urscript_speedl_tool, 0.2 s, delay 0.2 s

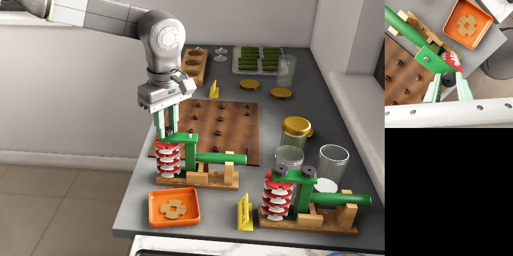R -62 448 671, 0 100 0, -76 -1 -65, 25. Base. Camera 596, 0 55 83, 100 1 0

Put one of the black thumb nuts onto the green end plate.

speedl(in_tool([-0.001, 0.001, 0.000, 0.01, 0.01, 2.06]), a=5)
rq_move(210)
set_base([0.000, 0.000, 0.00])
